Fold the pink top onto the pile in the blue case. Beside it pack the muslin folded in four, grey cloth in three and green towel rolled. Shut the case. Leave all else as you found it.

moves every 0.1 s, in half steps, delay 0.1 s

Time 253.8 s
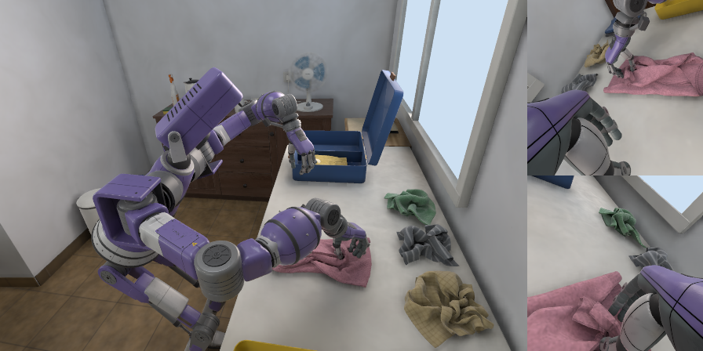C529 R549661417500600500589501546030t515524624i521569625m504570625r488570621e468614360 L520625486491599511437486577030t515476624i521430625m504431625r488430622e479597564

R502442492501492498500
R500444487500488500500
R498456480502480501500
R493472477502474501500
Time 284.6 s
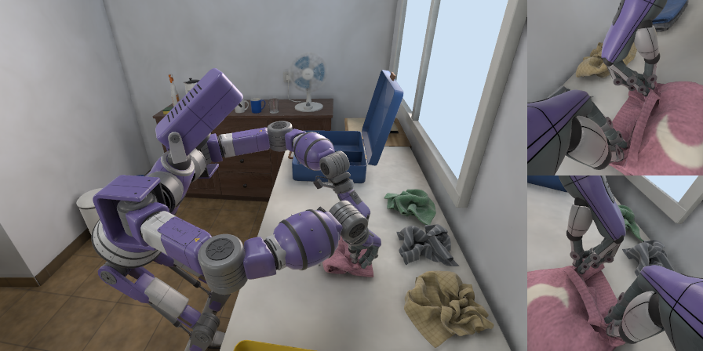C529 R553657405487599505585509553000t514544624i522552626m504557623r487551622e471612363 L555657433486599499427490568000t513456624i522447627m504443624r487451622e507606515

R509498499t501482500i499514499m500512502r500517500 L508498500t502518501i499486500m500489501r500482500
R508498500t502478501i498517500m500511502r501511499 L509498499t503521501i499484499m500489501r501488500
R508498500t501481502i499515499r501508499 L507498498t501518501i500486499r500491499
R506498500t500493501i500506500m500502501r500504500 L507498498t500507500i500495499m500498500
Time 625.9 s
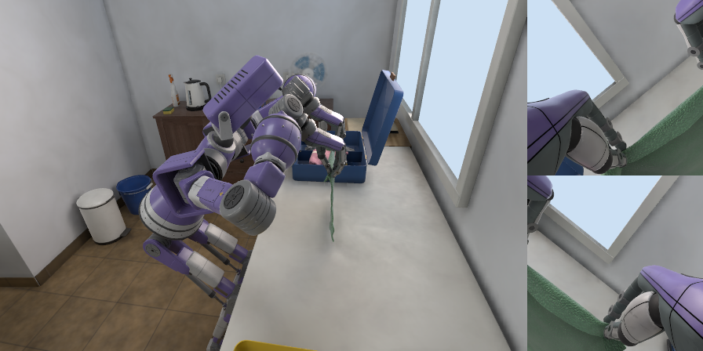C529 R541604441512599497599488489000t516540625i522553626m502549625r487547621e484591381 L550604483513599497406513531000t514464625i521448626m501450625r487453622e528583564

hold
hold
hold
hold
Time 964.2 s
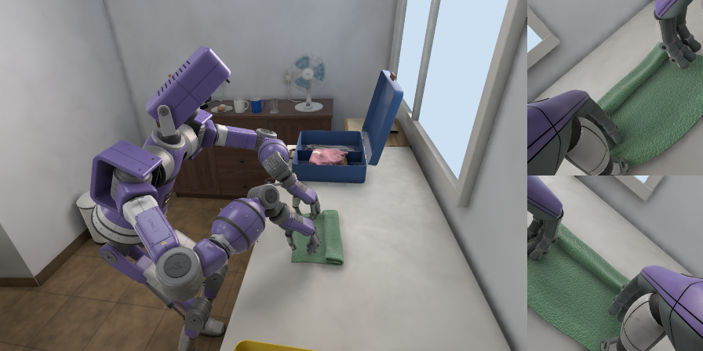C529 R516660425499600500600501497031t515524624i521570625m504570626r487570621e444623368 L524664465501600499407501536017t514469625i521438626m504438625r487438622e490624549

Li500506500m500505500r500505500
L497508501t500495500i500506500m500505500r500505500
L497508501t500495500i500506500m500505500r500505500
Lt500495500i500507499m500506500r500505500
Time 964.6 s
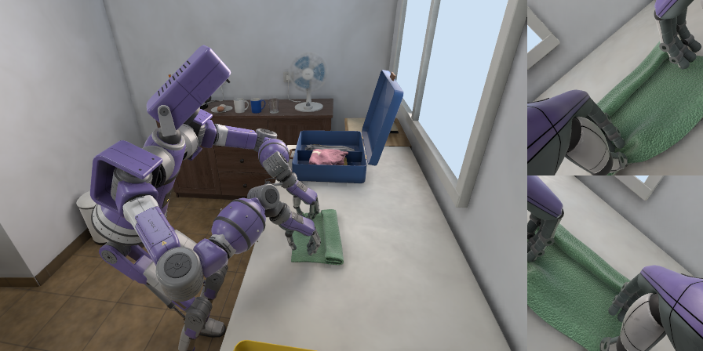C529 R516660425499600500600501497031t515524624i521570625m504570626r487570621e444623368 L524664465501600499407501536005t515464625i521445626m504443626r487445622e490625550

Lt500493499i500508498m500506499r500505500
Lt500492499m500507499r500506500
Lt500496499m500507499
Lt501488496i499505498m500503498
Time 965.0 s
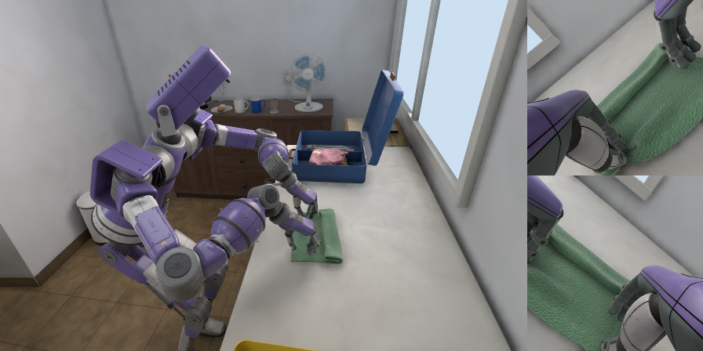C529 R516660425499600500600501497031t515524624i521570625m504570626r487570621e444623368 L524664465501600499407501536000t515463626i521450626m504447626r487451622e490624550

Lt502474490i498513495m501507496
Lt504462481i498520490m501511493
Lt505461479i499521489
hold
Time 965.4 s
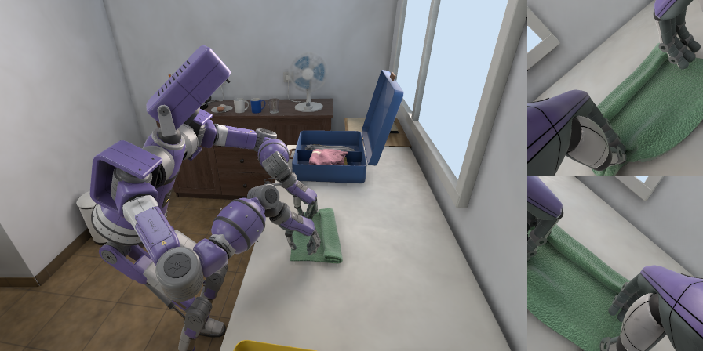C529 R516660425499600500600501497031t515524624i521570625m504570626r487570621e444623368 L524664465501600499407501536000t515459625i519452625m503448626r487453622e490625549

Lt506466481
Lm503509495
hold
Lt507468482
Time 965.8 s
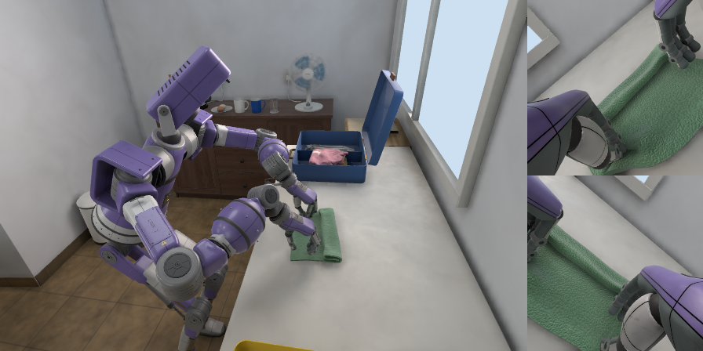C529 R516660425499600500600501497031t515524624i521570625m504570626r487570621e444623368 L524664465501600499407501536000t512454623i521451625m502451624r487453622e490625550

hold
hold
Lm502509495
hold
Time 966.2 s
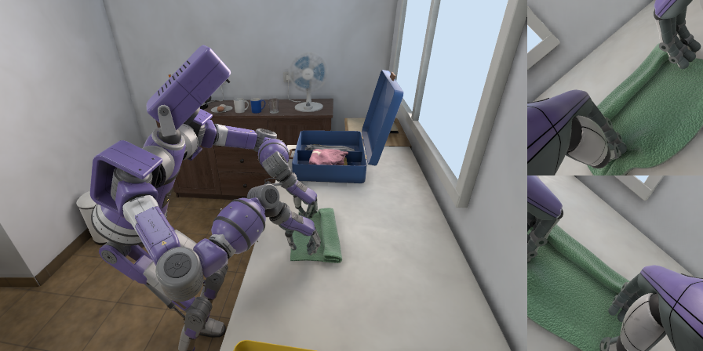C529 R516660425499600500600501497031t515524624i521570625m504570626r487570621e444623368 L524664465501600499407501536000t512452622i521451625m503451624r487453622e490625550

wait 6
L500510500
hold
hold
L498504499501500503500
L500500500503502503500
L500498500
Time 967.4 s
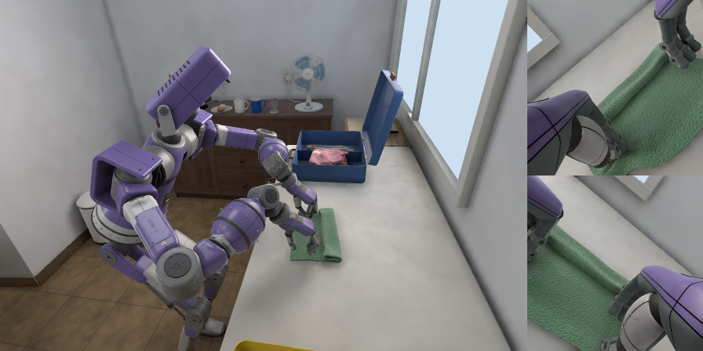C529 R516661425499600500600501497031t515524624i521570625m504570626r487570621e444623368 L524664465500600500407500537000t513452622i521451625m504451624r487453622e491624549

L500496500
L500492500
L500490500
hold
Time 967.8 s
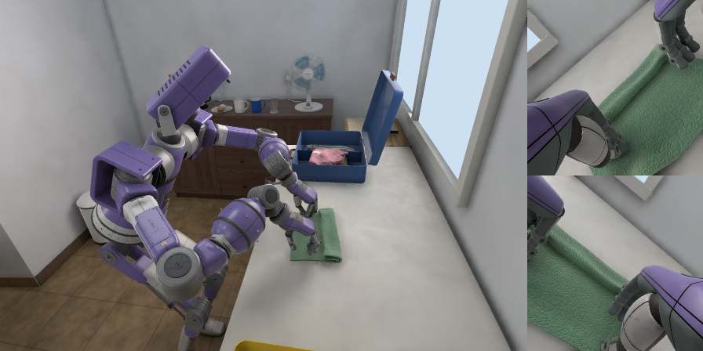C529 R516660425499600500600501497031t515524624i521570625m504570626r487570621e444623368 L524663465500600501407500537000t513452622i521451625m504451625r487453622e491624549

hold
hold
Lt504489495i499508496m501504498r500496500
hold
Lt504485494i499512495m501505498
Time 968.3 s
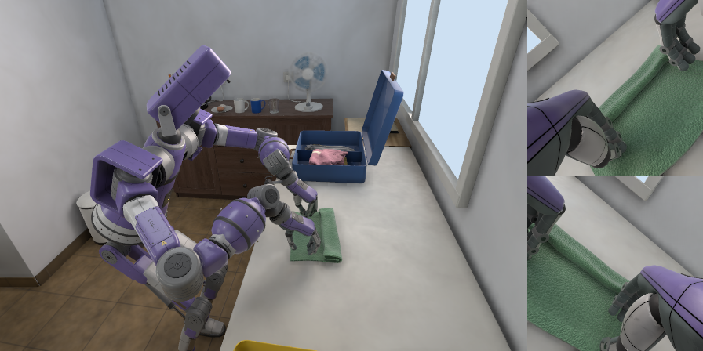C529 R516660425499600500600501497031t515524624i521570625m504570626r487570621e444623368 L524663465500600501407500537000t514453623i521448626m504450625r487451622e491623549

Lt503482491i499514494m500505497
Lt502490494i499509496m499503498
Lt500499499i497503499m499500500
Lt500504501i497498501m500500501
